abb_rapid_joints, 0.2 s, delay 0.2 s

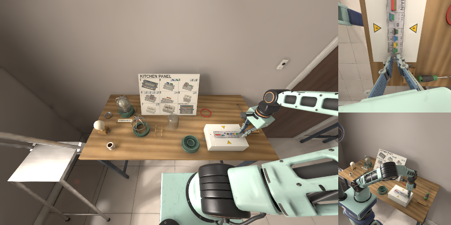R joints 94 45 63 117 -54 53 -106, 331 -305 97, 0 -1 -100, 96 27 -1, 15. Torso joints 416. Base. Head 0 50. Camera -4 134 687, 64 0 -77, 0 -100 0
MoveAbsJ [94.0,45.2,63.2,117.1,-53.9,52.9,-105.9], vmax, fine, tool0;
g_MoveTo 15.3;
Set_torso [415.6];
Set_base [0.0,0.0,0.0];
Set_head [-0.1,50.3];

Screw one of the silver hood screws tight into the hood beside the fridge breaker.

MoveAbsJ [93.5,45.5,62.5,117.3,-54.4,52.4,-105.6], vmax, fine, tool0;
g_MoveTo 0.3;
Set_base [0.1,0.2,0.0];
